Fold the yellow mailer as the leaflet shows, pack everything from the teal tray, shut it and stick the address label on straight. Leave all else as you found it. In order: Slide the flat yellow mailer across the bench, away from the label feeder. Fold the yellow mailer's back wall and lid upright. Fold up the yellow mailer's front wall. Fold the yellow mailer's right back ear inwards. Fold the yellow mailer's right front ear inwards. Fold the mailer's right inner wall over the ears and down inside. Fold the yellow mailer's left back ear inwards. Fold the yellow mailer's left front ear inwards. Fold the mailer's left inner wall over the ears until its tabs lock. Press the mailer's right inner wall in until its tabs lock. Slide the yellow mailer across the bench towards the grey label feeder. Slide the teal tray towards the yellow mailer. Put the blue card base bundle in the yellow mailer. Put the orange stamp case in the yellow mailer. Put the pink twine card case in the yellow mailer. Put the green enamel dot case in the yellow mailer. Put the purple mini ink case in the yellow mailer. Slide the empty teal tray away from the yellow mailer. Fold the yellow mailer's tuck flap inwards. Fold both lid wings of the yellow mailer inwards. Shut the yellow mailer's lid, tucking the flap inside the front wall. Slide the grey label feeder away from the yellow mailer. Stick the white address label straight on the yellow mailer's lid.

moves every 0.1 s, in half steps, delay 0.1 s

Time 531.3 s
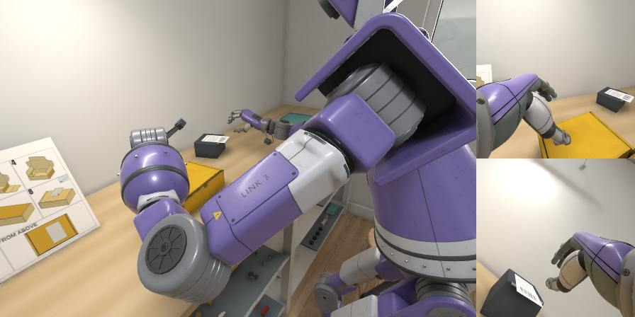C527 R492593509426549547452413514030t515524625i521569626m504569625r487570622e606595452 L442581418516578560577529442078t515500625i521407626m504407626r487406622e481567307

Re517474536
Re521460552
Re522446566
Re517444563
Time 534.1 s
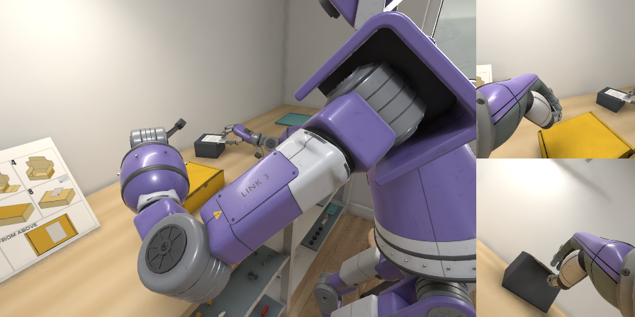C527 R483611515426548547452413514016t515531625i521562626m504562626r487563622e597585469 L442581418516578560577529442000t516459622i521446624m504444624r487441621e481567307

Rt500505500i500494500m500494500r500494500 Lt502482492i499510496m500505498
Rt500505500i500494500m500494500r500494500 Lt500509504i500495502m500496502
Rt500505500i500494500m500494500r500494500
Rt500505500i500494500m500495500r500495500
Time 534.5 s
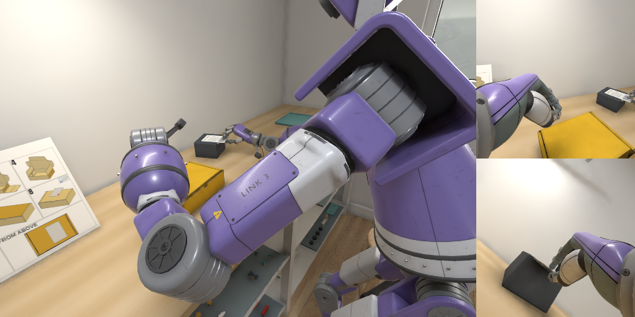C527 R483611515426548547452413514003t515537625i521555626m504555626r487555622e597585469 L442581418516578560577529442000t515457622i521445624m504445624r487441621e481567307

Ri500498499 Lt500504501
Rt500505498i500496498m500499499r500494500
Rt501510496i499494497m500498498
hold
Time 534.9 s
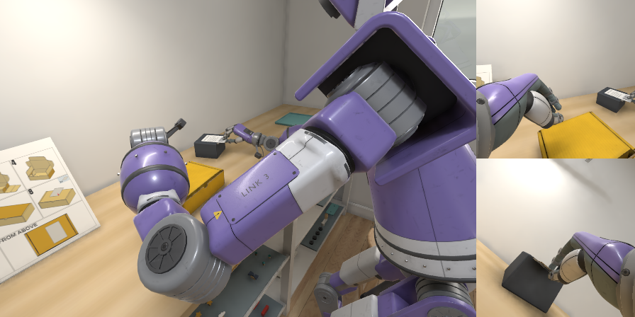C527 R483611515426548547452413514000t515539624i521554626m504552626r487548622e597585469 L442581418516578560577529442007t515464624i521442625m504442625r487441621e481567307

Rt501509497i499493498m500497498r501497499
hold
hold
R500496500 L500528500500498500500
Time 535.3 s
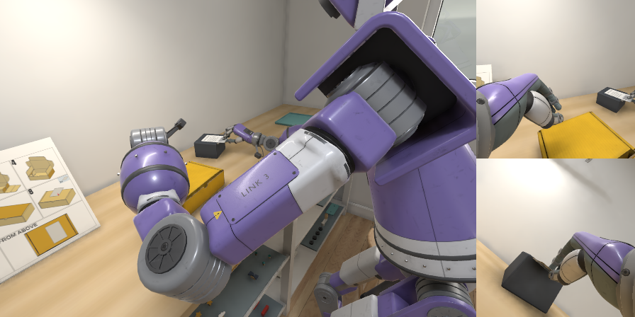C527 R483611515426548547452413514000t515539624i521553626m504552625r487548622e597585469 L442581418516578560577529442007t515464624i521442625m504442625r487441621e481567307

R500490500 L500552500499498502500
R500484500 L500544500
R500478500 L500514500
R502472501
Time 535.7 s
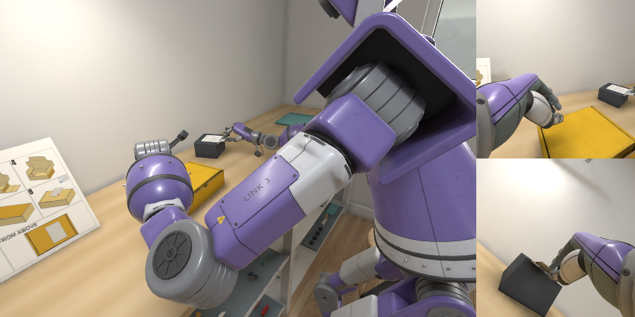C527 R483608515426548547452413514000t515539624i520552626m504551624r488547622e598585469 L442589418515578560577529443007t515464624i521442625m504442625r487441621e483570307

R503464499
R502448501
R499432497
R494424484501502503500
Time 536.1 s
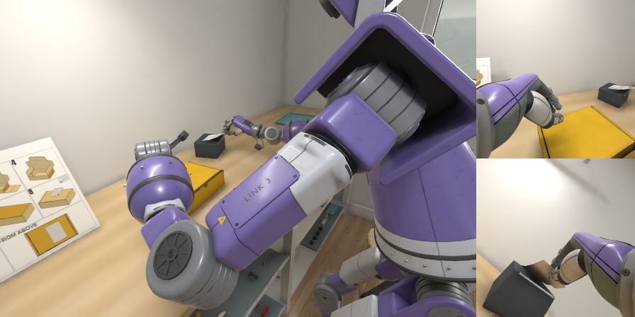C527 R483597515426548547452413514000t515540624i520552626m504551625r488546621e601586468 L442589418515578560577529443007t515464624i521442625m504442625r487441621e483570307

R491430470e505496504
R482440449503506503500e502480525
R475452426503510503500e489490515
R468464406502512505500e472514490
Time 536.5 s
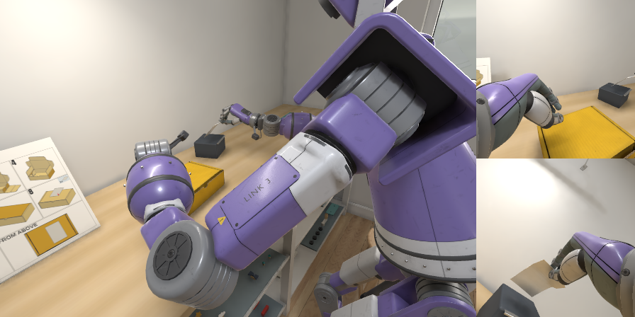C527 R479584504427546551455412515000t515540624i520552626m504551625r488546621e600585469 L442589418515578560577529443007t515464624i521442625m504442625r487441621e483570307

R467470399502512505500e460528472
R465476398504512506500e452538456
R464482396504512506500t500508497m500499500e444546442
R466490396504512506500e442546432
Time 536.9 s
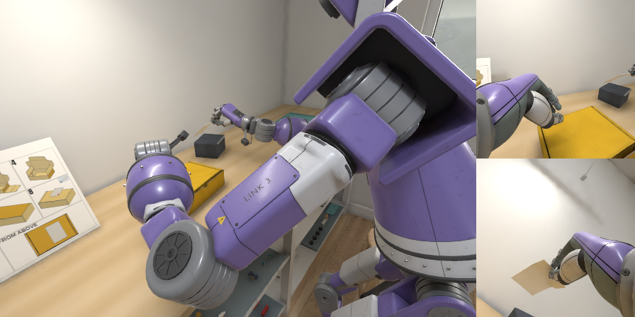C527 R473579486430542557459410517000t515540624i520552626m504551625r488546621e593590464 L442589418515578560577529443007t515464624i521442625m504442625r487441621e483570307

R465500394502512505500e441542423
R464506396501510507500e443534419
R464516396503510508500e444530417
R465524403504512506500e446518432
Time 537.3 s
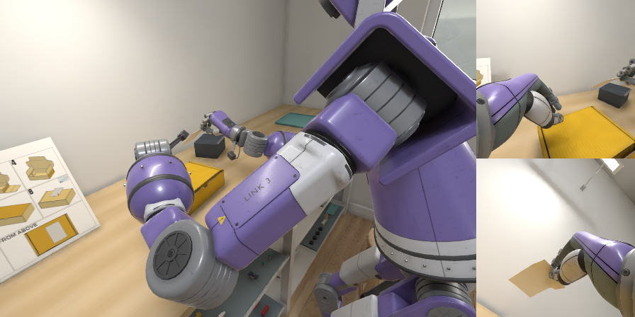C527 R466579464433538563465408518000t515540624i520552626m504552625r488546621e581598448 L442589418515578560577529443007t515464624i521442625m504442625r487441621e483570307

R467530403502512505500e446510434
R468532406502510505500e449504431
R467536403502510505500e450502424
R476526429
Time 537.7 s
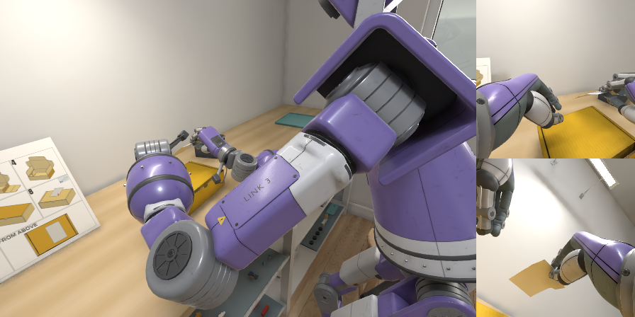C527 R459585444437534570470406519000t515540624i520552626m504552625r488546621e569601433 L442589418515578560577529443007t515464624i521442625m504442625r487441621e483570307

R490512467
R499504493500500500500
hold
hold
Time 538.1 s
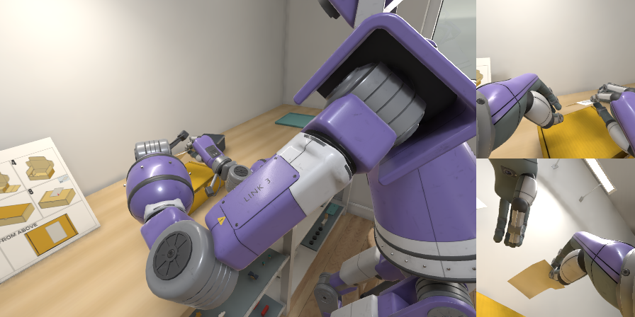C527 R457588438438533571472406519000t515540624i520552626m504552625r488546621e565601426 L442589418515578560577529443007t515464624i521442625m504442625r487441621e483570307

R500512500500502500500
R503532499500506500500
R504542495
R508542492499504497500
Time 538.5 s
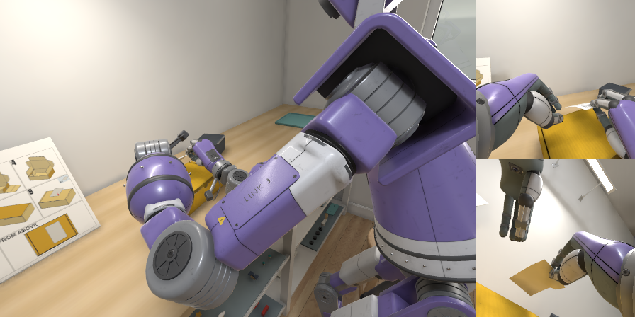C527 R457593437440533573472406520000t515540624i520552626m504552625r488546621e564601425 L442589418515578560577529443007t515464624i521442625m504442625r487441621e483570307

R512538492496502494500
R515534491494502493500
R514528493494500493500t500507498m500497499
R515528491494500493500
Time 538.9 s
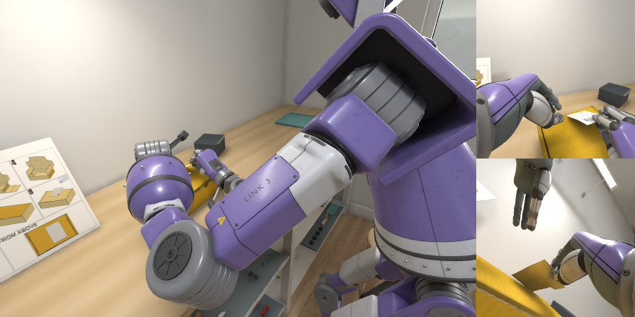C527 R460600436442537573469408523000t515540624i520552626m504552625r488546621e566602423 L442589418515578560577529443007t515464624i521442625m504442625r487441621e483570307

R515528491495500491500
R515528491495500491500
R514526493494500493500
R514528493494500493500
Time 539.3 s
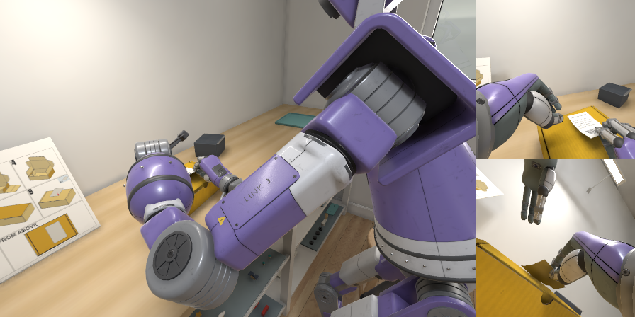C527 R463606434444543571464410526000t515540624i520552626m503552625r488546621e569603421 L442589418515578560577529443007t515464624i521442625m504442625r487441621e483570307

R511522494496500494500
hold
hold
hold
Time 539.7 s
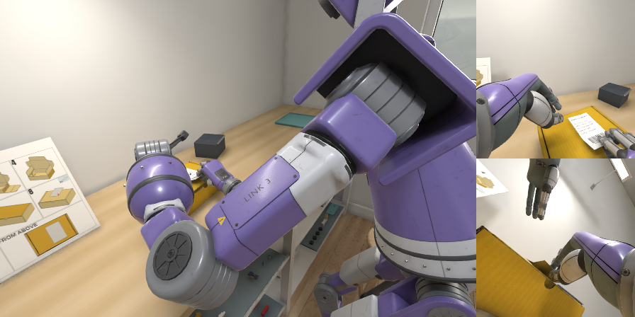C527 R465610433446546570461412528000t515540624i520552626m503551625r488546622e571603420 L442589418515578560577529443007t515464624i521442625m504442625r487441621e483570307

L503516534499520513500
L508534569495542526500
L510542585495552533500
L509540582495550533500
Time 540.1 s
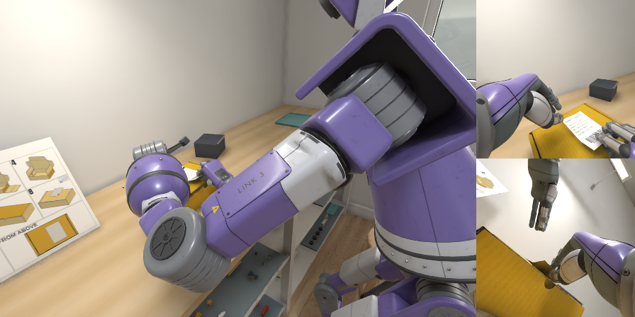C527 R465610433446546570461412528000t515539624i520551625m503551625r488546622e571603420 L443593427517581556560536429007t515464624i521442625m504442625r487441621e481569313

L509540582497550533500
L509540580497550533500
L508542564497538527500
L507542540497524518500
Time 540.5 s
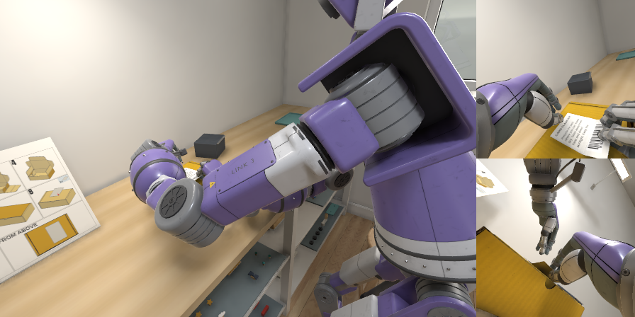C527 R465610433446546570461412528000t515539624i520551625m503551625r488547622e571603420 L445602443516586548523544413007t515464624i521442625m504442625r487441621e478570333

L504538517498512510500
L500530504
L498524499
L500518500
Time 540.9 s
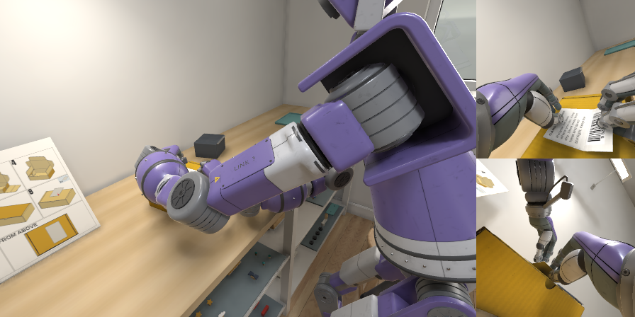C527 R465610433446546570461412528000t515539624i520551625m503551625r488547622e571603420 L445610446515588545513544411007t515464624i521442625m504442625r487441621e480572343

Rm501499499r500498499 L500514500
Lt499503501
Lt498505501
Lt498506502
Rt500506498i500497499m500499500 Lt498507502
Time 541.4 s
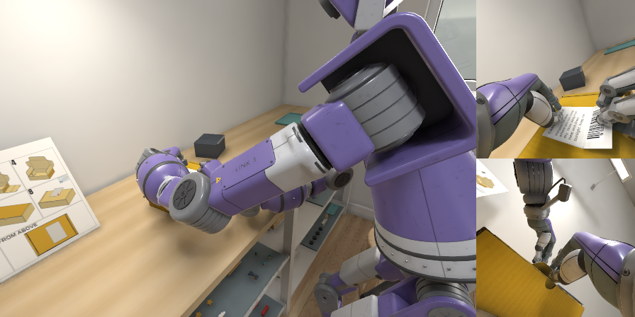C527 R465610433446546570461412528000t515539624i520551625m504551625r487547622e571603420 L445610446514588546513544411004t516460623i521442625m504442625r487441621e481572343

Rt500502500i500499500r500499500 Lt498508502
Rt500499500i500501500m500501500r500501500 Lt498509502
Rt500499500i500502500m500502500r500502500 Lt497509502
Rt500498500i500503500m500503500r500503500 Lt497510502
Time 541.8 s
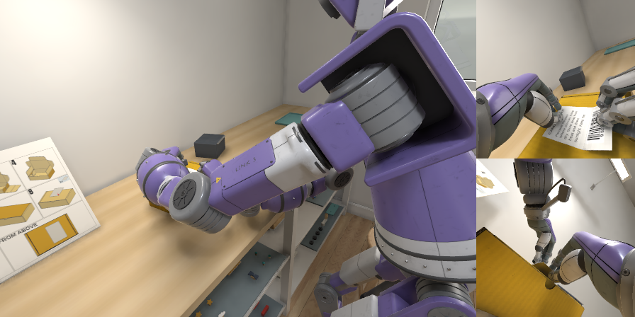C527 R465610433446546570461412528000t515538625i521551625m504552625r487547622e571603420 L445610447514588546513544411004t516461623i521442625m504442625r487441621e481572343

Rt499497500i500503500m500503500r500503500 Lt497510502
Rt499493500i500507500m500507500r500507500 Lt497511502
Rt499492500i500508500m500507500r501509500
Rt499492499r500508499 Lt497511503
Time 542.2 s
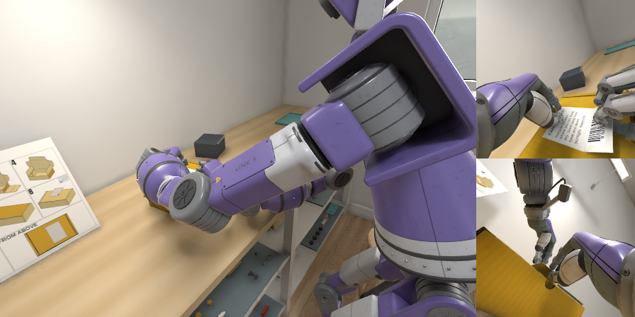C527 R465610433446546570461412528007t515535625i521556625m504557625r487553622e571603420 L445610447514588546513544411006t515463624i521442625m504442625r487441621e481572344

Rt499494499r500508500 Lt497511503
Rt499494500
Lt497511502
Rt499494501 Lt497512502
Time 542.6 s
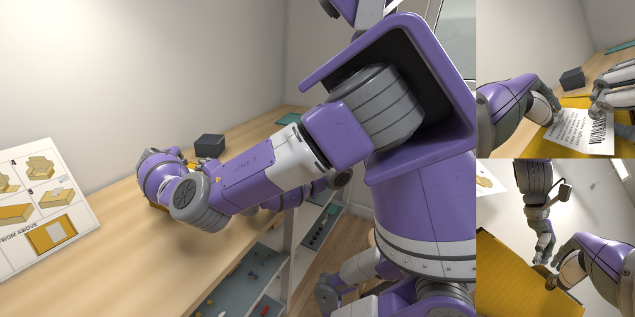C527 R464609433446546570462412528014t516532623i521561625m504561625r487562622e571603420 L445610447514588546513544411006t515463625i521442625m504442625r487441621e481572344

R504504495
R507504494t498494501
R515504491
R524502484 Lt496512501
R531500483
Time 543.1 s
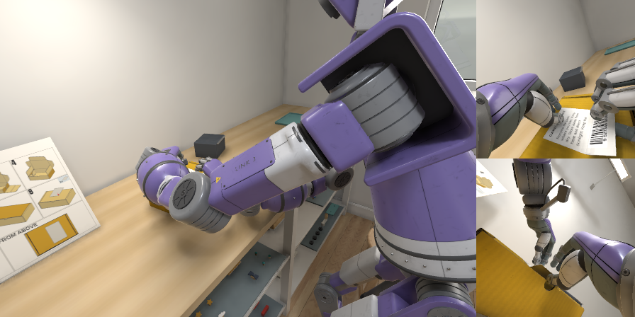C527 R465609433446546570462412528014t516532624i521561625m504561625r487562622e572603420 L445610447515588546513544411008t517465625i521442625m504442625r487441621e481572343

R537496485t497493501
R539486501 Lt493509501
R539476516 Lt492509501
R535468530t499501500 Lt492509501
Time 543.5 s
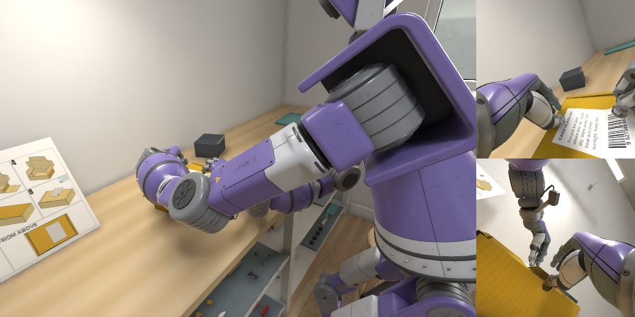C527 R473607431446547570461412528020t514526625i521561625m504561625r487562622e580605421 L445610447515588546513544411009t517466624i521442625m504442625r487441621e481572343

R530470532t501506500 Lt493508501
R518480523t501507500 Lt493508502
Lt492507502
hold
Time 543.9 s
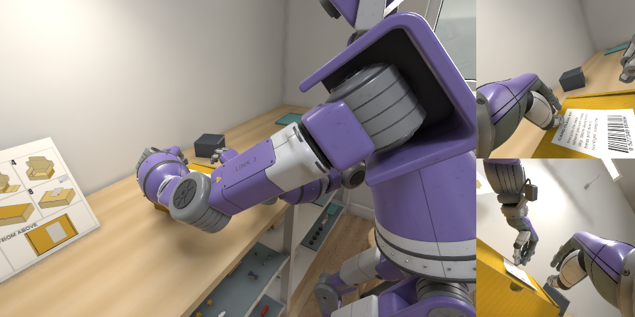C527 R479602436446547570461412528016t514530625i521561625m504561625r487562622e585605424 L446610447515588546513544411010t516466624i521442625m504442625r487441621e481572343

Lt492507501
hold
hold
R497502501 Lt492507500
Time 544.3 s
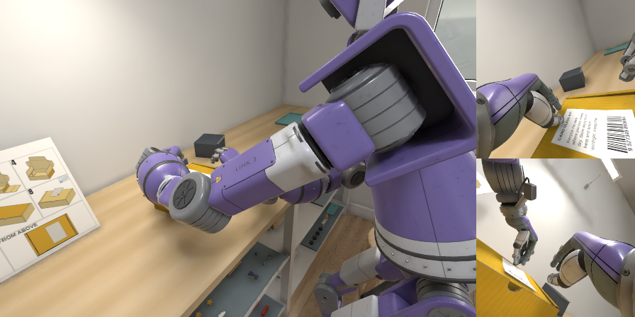C527 R479602436446546570461412528014t515532625i521561625m504561625r487562622e585605424 L446610447515588546513544411009t516465625i521442625m504442625r487441621e481572343

R497504503
hold
hold
Lt493507501
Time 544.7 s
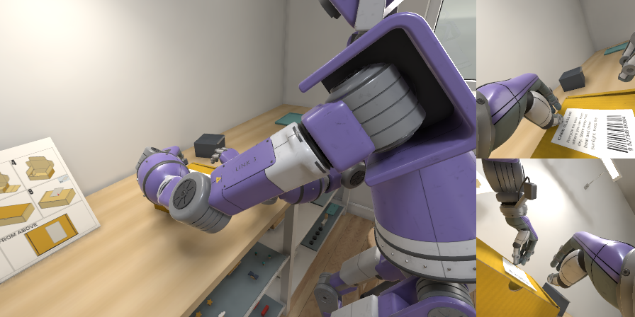C527 R478602436446546570461412528014t515532625i521561625m504561625r487562622e585605424 L446610447515588546513544411008t515465624i521442625m504442625r487441621e481572343

hold
R498492504488494493500t500495500i500505500m500505500r500504500e505500509
R498476510468480484500t500490500i500510500m500511500r500510500e514496530
R495464517454470476500t500485499i500515500m500515500r500511500e512494544 Lt494507501
R491462520448466474500t500482499i500517500m500517500r500513500e498490551
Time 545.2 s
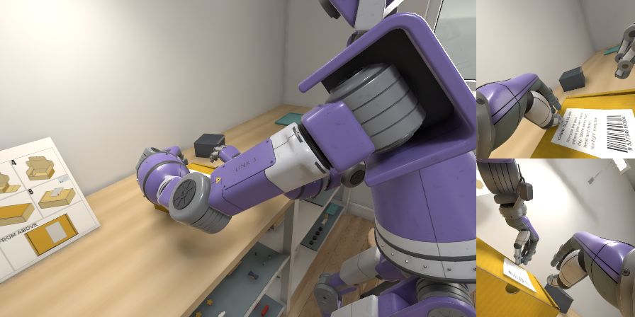C527 R478600437444560557452420537027t515526625i521568625m504568625r487568622e587605429 L446610447515588546513544411008t514465624i521442625m504442625r487441621e481572343

R486470522447468471500t500481500i500518500m500518500r500515500e478486558
R479482530448470469500t500481500i500518500m500518500r500518500e460478568
R472500540449474466500t500482500i500517500m500518500r500519500e450472572
R464516550448478463500t501483499i500517499m500518500r500518500e442466571
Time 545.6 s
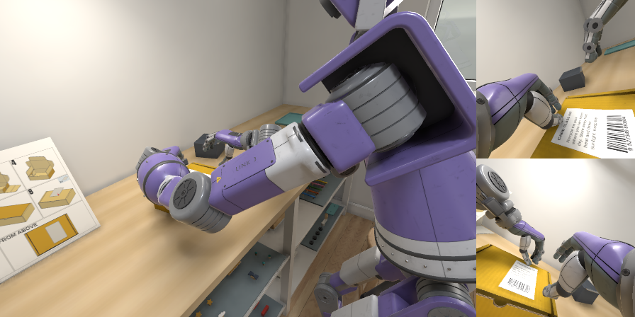C527 R475595442451585519429449548072t514503625i521591626m504591626r487588622e579600443 L446610447515588546513544411008t514465624i521442625m504442625r487441621e481572343

R455532559447484462500t501487498i500512498r500516499
R447546569447488462500r500509499 Lt495507501
R455554561455494468500r500505500
R470554540472498479500m500501500
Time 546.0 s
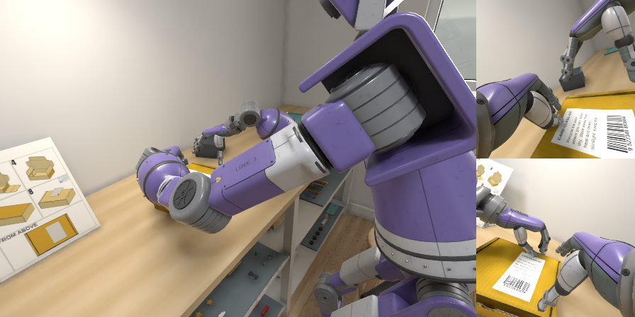C527 R467603453476595480415489551096t515488623i520602625m504605626r487606621e566592454 L445610447515588546513544411008t514465624i521442625m504442625r487441621e481572343

R486550518485500489500
R493540506
R497530503
R500528500 Lt495507502
